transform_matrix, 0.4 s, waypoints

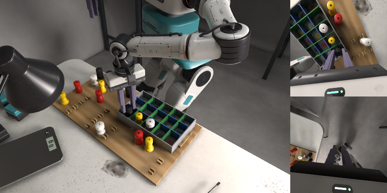R 319 -269 210, 0 0 -100, -84 -54 0, 24. L 411 289 73, -1 0 -100, 100 -3 -1, 29. Base. Camera 637 828 669, -36 -64 -68, -87 49 -1
right matrix: 0.541 -0.841 -0.003 0.319 -0.841 -0.541 0.001 -0.269 -0.003 0.002 -1.000 0.210; gripper: 0.024
left matrix: 0.031 1.000 -0.006 0.411 1.000 -0.030 0.003 0.289 0.003 -0.006 -1.000 0.073; gripper: 0.029
base: 0.000 0.000 0.000

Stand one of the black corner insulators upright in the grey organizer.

right matrix: 0.541 -0.841 -0.004 0.319 -0.841 -0.541 0.006 -0.268 -0.007 0.000 -1.000 0.210
left matrix: 0.031 1.000 -0.001 0.411 1.000 -0.031 0.001 0.289 0.001 -0.001 -1.000 0.068; gripper: 0.044
